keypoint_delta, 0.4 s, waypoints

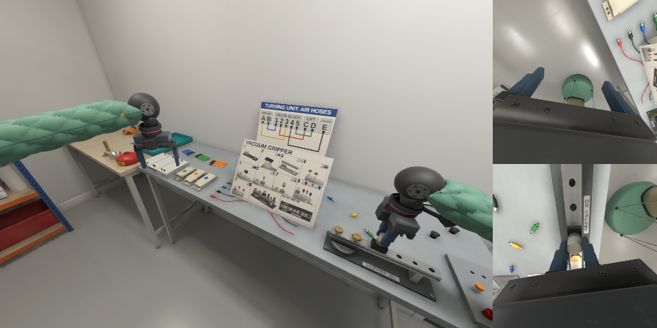R 426 454 329, 0 100 0, -37 0 -93, 26. L -328 312 548, 0 100 0, 99 0 16, 110. Base. Camera 571, 0 50 87, 100 0 0

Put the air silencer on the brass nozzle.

R500502500502499515496499486 L500500500500500499500500499 B500500500
